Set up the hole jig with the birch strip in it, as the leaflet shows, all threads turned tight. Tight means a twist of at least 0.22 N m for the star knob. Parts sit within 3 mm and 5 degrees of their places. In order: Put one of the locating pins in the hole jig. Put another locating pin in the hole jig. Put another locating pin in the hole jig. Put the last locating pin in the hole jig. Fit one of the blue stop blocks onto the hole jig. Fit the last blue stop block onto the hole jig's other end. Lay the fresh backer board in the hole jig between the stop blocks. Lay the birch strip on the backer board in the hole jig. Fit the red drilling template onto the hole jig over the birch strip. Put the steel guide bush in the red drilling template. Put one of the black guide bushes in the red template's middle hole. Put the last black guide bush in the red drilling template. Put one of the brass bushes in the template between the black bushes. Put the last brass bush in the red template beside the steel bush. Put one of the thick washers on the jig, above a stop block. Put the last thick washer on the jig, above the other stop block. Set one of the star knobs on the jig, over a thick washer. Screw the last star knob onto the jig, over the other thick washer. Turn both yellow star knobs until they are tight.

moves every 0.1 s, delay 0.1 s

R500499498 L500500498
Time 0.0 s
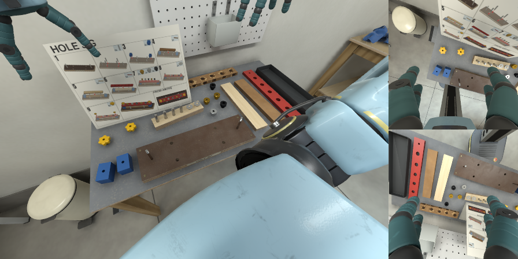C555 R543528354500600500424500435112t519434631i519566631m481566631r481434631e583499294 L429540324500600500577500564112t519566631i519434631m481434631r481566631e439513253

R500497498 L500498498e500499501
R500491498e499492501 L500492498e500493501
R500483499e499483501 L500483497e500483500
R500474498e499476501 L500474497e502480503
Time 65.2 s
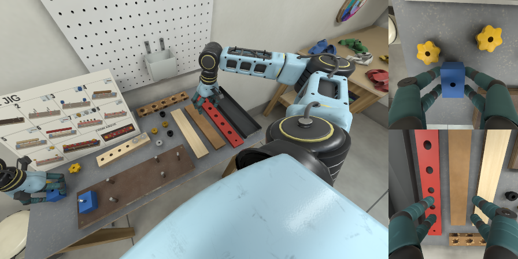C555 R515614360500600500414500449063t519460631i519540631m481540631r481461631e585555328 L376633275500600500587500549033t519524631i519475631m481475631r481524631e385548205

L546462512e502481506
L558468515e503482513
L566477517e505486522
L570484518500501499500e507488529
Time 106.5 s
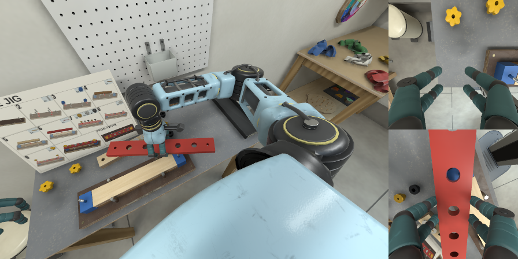C555 R470613308501600500507500400050t519468630i519534631m481534631r481468631e541568339 L375614253500600500589500546037t519527631i519473631m481473631r481527631e388543179

R454492452500474501500
R456496453499475501500
R459501456499477501500
R469508467499482501500
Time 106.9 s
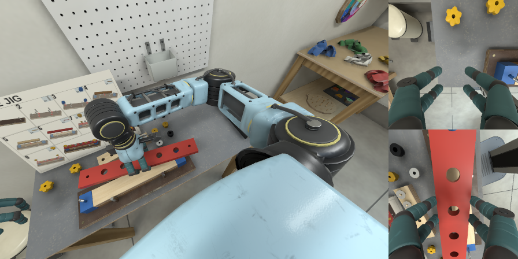C555 R455612293501600500534500406050t519468630i519534631m481534631r481468631e521569335 L375614253500600500589500546037t519527631i519473631m481473631r481527631e388543179

R480514478500488501500
R491513489
hold
hold
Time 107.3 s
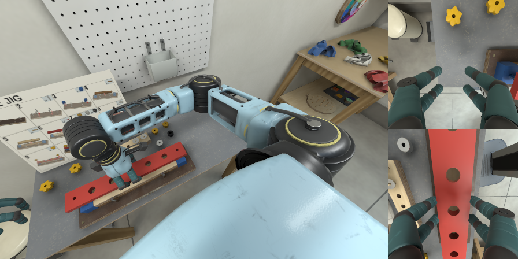C555 R448616286501600500547500412050t519467630i519534631m481534631r481468631e510570330 L375614253500600500589500546037t519527631i519473631m481473631r481527631e388543179

hold
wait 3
R502498501
R503498501
hold
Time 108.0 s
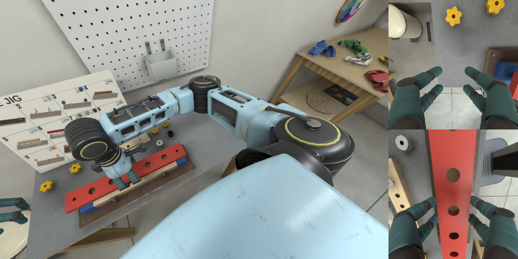C555 R448616286500600500547500412050t519468630i519534631m481534631r481468631e510570330 L375614253500600500589500546037t519527631i519473631m481473631r481527631e388543179

hold
hold
hold
R502500500
R502502500499499500500
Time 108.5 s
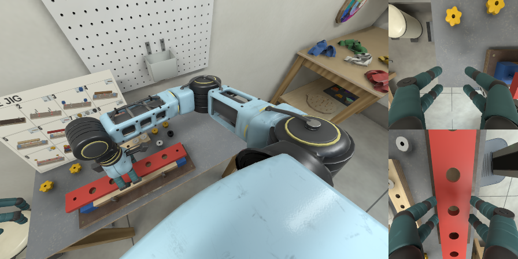C555 R448616286500600500547500412050t519468630i519534631m481534631r481468631e511570330 L375614253500600500589500546037t519527631i519473631m481473631r481527631e388543179

R502504500
R502505500
R502506500499500501500
R501506500
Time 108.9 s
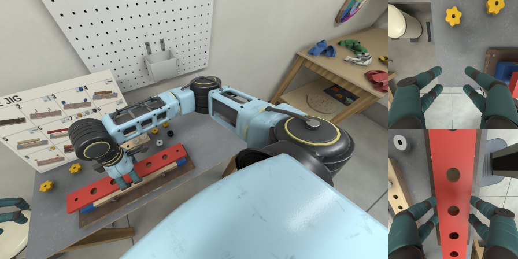C555 R449618286500600499548499412050t519468630i519534631m481534631r481468631e511571330 L375614253500600500589500546037t519527631i519473631m481473631r481527631e388543179

R501506500
R501506500
R502506500
R502506500
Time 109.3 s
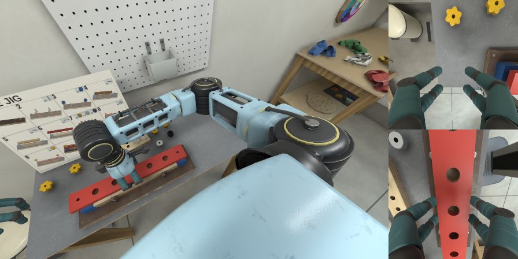C555 R448620286500600499547499412050t519468630i519534631m481534631r481468631e512572330 L375614253500600500589500546037t519527631i519473631m481473631r481527631e388543179

R502505500
R502503502
R502501501
R501500499
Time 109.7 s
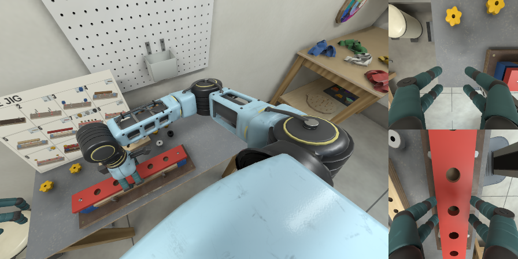C555 R449622286500600499547499412050t519468630i519534631m481534631r481468631e512573330 L375614253500600500589500546037t519527631i519473631m481473631r481527631e388543179

R501500497
R501500498
R501501500
R502502501
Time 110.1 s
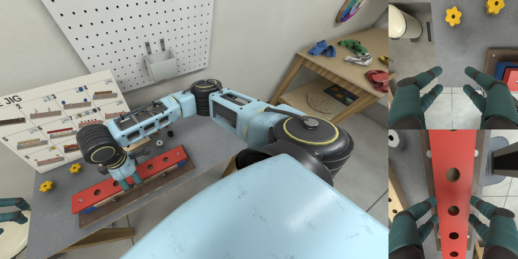C555 R449623286500600499547499412050t519468630i519534631m481534631r481468631e512573329 L375614253500600500589500546037t519527631i519473631m481473631r481527631e388543179

R502503501
R502504500e499498500
R501504500
R501504500
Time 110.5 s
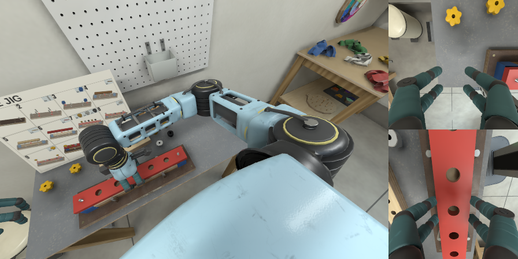C555 R449624286500600499547499412050t519468630i519534631m481534631r481468631e513574330 L375614253500600500589500546037t519527631i519473631m481473631r481527631e388543179

R501503499
hold
hold
Rt500514497i500476494m500476494r500522494
R502500500t500506499i500490498m500490498r500510498
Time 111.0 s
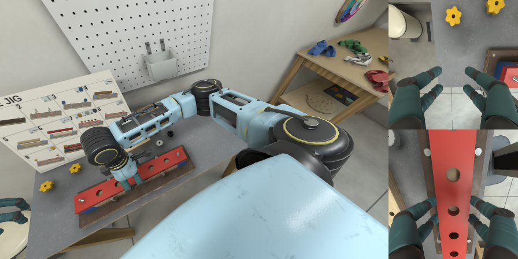C555 R448626286500600499547499412050t519467630i519534631m481534631r481467631e512573330 L375614253500600500589500546037t519527631i519473631m481473631r481527631e388543179

R502499500t500499500i500501500m500501500r500499500
Rt500497500i500503500m500503500r500497500 L502498500
R501498500t500497500i500503500m500503500r500497500 L507494504
R502496501 L514489509
R504490503500501500500m500501500 L526490519
R507482509500503500500t500499500r500498500 L538493528
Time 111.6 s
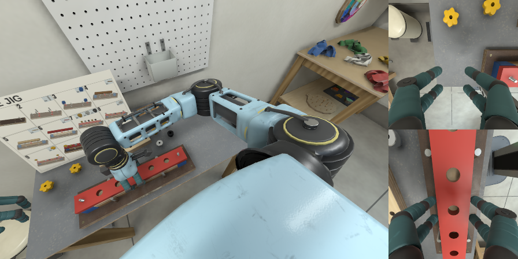C555 R449625286500600499547499412057t519464630i519537631m481537631r481464631e513573330 L377613255500600500589500546037t519527631i519473631m481473631r481527631e388543180

R516477522500508500500 L548499536
R526476536500514500500 L554503541
R534480549500518500500 L557507542e498490553
R540486556500521499500 L558509543
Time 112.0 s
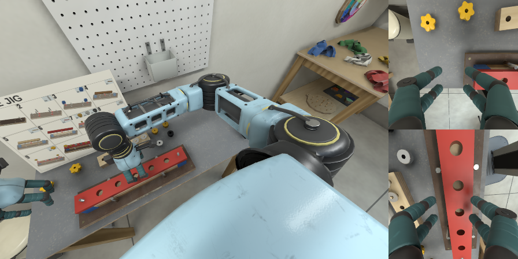C555 R453618293499600499539499408058t519463630i519537631m481537631r481463631e517571333 L391612266500600500589500546038t519527631i519473631m481473631r481527631e386540189

R542491560500523499500 L558510543
R544494562501524499500 L558510543
R544495562501524499500 L558509543
R544496562501523499500 L558510543
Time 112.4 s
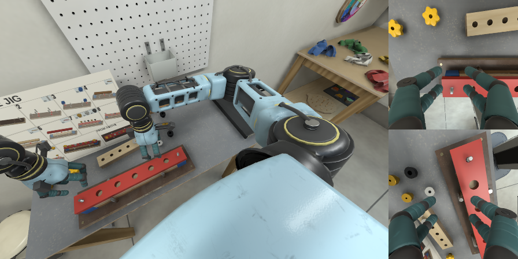C555 R466615312499600499516499401058t519463630i519537631m481537631r481462631e535569339 L408616279499600500589501546038t519527631i519473631m481473631r481527631e387538207

R544496562501523499500 L557510543e521503562
R543497562501523499500 L557510543
R543496562501523499500 L557510542
R543496562501523499500 L557509543
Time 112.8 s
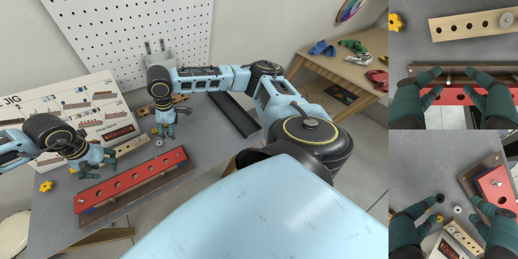C555 R479614331499600499491499400058t519463630i519537631m481537631r481462631e553565339 L426619292499600499589501546038t519527631i519473631m481473631r481527631e392539226

R543496562501523499500 L557510542
R543497561501523499500 L557510543
R541498559501523500500 L557511542
R539499555501521500500 L556512542
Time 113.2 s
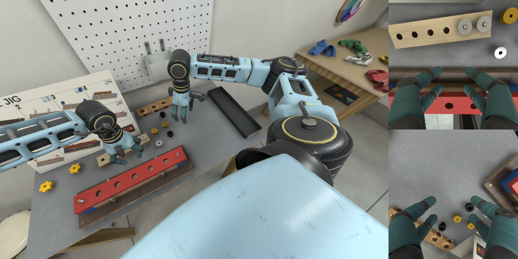C555 R492614351500600499466499406058t519463630i519537631m481537631r481462631e566562337 L443622306500600499589501546038t519527631i519473631m481473631r481527631e403542243

R532501545501518500500 L552515540
R524503533501513499500e509494497 L547519536
R514503519501508499500 L536522527
L524521517
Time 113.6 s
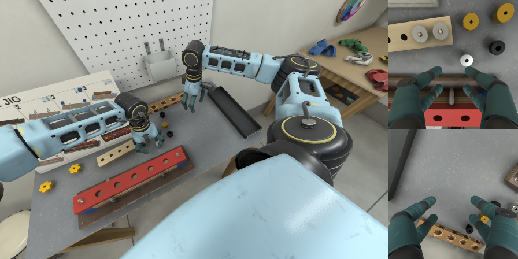C555 R502614365500600499449499414058t519463630i519537631m481537631r481462631e572560334 L459627318500600499589501546038t519527631i519473631m481473631r481527631e418548256

L512515508
L504508503
hold
hold
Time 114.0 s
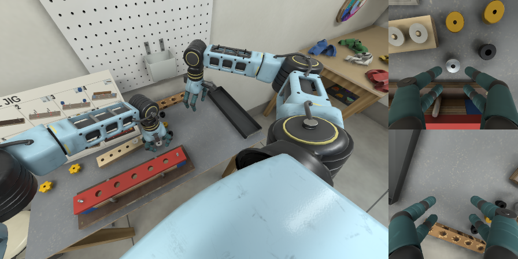C555 R503615366500600500447500415058t519463630i519537631m481537631r481462631e572559334 L464632322500600500589500546038t519527631i519473631m481473631r481527631e425553259

R500499499
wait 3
R499499498 L499500498
R498498497 L498500497
hold
hold
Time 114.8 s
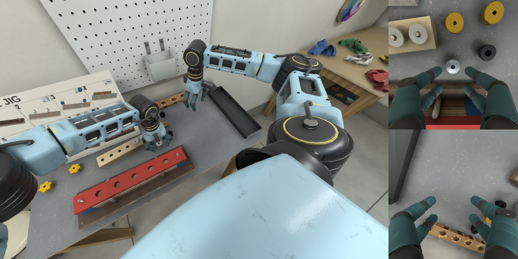C555 R503614366500600500447500415058t519463630i519537631m481537631r481462631e572559334 L464632322500600500589500546038t519527631i519473631m481473631r481527631e425553259

hold
hold
L500505499
L500511499
